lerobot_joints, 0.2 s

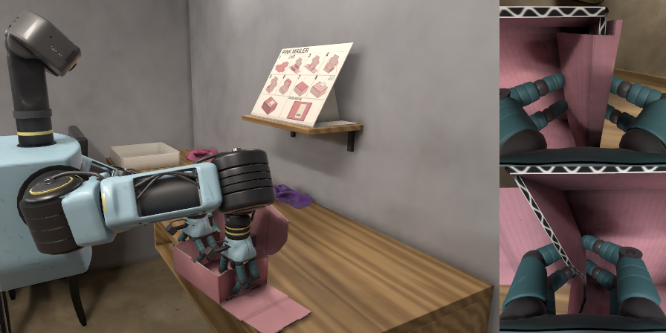R joints 102 26 -119 101 96 -66 -29, 443 -82 14, 1 -1 -100, -17 98 -1, 0, tips 18 -8 127, 19 5 127, -19 6 127, -19 -8 127. L joints 53 34 -65 111 62 -101 -13, 408 96 13, 1 -1 -100, -16 99 -1, 34, tips 19 25 111, 19 -26 113, -19 -26 113, -19 23 110. Torso joints 631. Base. Camera 42 -861 528, 47 85 -24, 87 -49 0
{"right_j1.pos": 101.7, "right_j2.pos": 25.8, "right_j3.pos": -118.6, "right_j4.pos": 100.8, "right_j5.pos": 96.3, "right_j6.pos": -65.5, "right_j7.pos": -29.1, "right_grip.pos": 0, "right_thumb_x.pos": 18.0, "right_thumb_y.pos": -8.3, "right_thumb_z.pos": 127.2, "right_index_x.pos": 18.6, "right_index_y.pos": 5.4, "right_index_z.pos": 127.1, "right_middle_x.pos": -18.6, "right_middle_y.pos": 5.9, "right_middle_z.pos": 127.3, "right_ring_x.pos": -18.6, "right_ring_y.pos": -8.2, "right_ring_z.pos": 127.5, "left_j1.pos": 52.8, "left_j2.pos": 33.6, "left_j3.pos": -65.1, "left_j4.pos": 111.0, "left_j5.pos": 61.9, "left_j6.pos": -101.5, "left_j7.pos": -12.9, "left_grip.pos": 31, "left_thumb_x.pos": 18.6, "left_thumb_y.pos": 24.6, "left_thumb_z.pos": 110.8, "left_index_x.pos": 18.6, "left_index_y.pos": -25.9, "left_index_z.pos": 112.8, "left_middle_x.pos": -18.6, "left_middle_y.pos": -25.8, "left_middle_z.pos": 113.2, "left_ring_x.pos": -18.6, "left_ring_y.pos": 22.9, "left_ring_z.pos": 110.3, "t1.pos": 630.9, "forward.pos": 0.0, "left.pos": 0.0, "turn_left.pos": 0.0}

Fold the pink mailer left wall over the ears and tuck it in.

{"right_j1.pos": 101.7, "right_j2.pos": 26.0, "right_j3.pos": -118.5, "right_j4.pos": 100.9, "right_j5.pos": 96.1, "right_j6.pos": -65.6, "right_j7.pos": -29.1, "right_grip.pos": 0, "right_thumb_x.pos": 18.4, "right_thumb_y.pos": 2.4, "right_thumb_z.pos": 123.7, "right_index_x.pos": 18.6, "right_index_y.pos": -10.3, "right_index_z.pos": 119.1, "right_middle_x.pos": -18.6, "right_middle_y.pos": -9.6, "right_middle_z.pos": 119.2, "right_ring_x.pos": -18.6, "right_ring_y.pos": 9.3, "right_ring_z.pos": 119.3, "left_j1.pos": 52.9, "left_j2.pos": 33.5, "left_j3.pos": -65.0, "left_j4.pos": 111.0, "left_j5.pos": 62.0, "left_j6.pos": -101.6, "left_j7.pos": -12.9, "left_grip.pos": 26, "left_thumb_x.pos": 18.6, "left_thumb_y.pos": 23.7, "left_thumb_z.pos": 109.9, "left_index_x.pos": 18.6, "left_index_y.pos": -21.8, "left_index_z.pos": 109.7, "left_middle_x.pos": -18.6, "left_middle_y.pos": -22.2, "left_middle_z.pos": 110.0, "left_ring_x.pos": -18.6, "left_ring_y.pos": 21.3, "left_ring_z.pos": 108.7, "t1.pos": 629.8, "forward.pos": 0.0, "left.pos": 0.0, "turn_left.pos": 0.0}
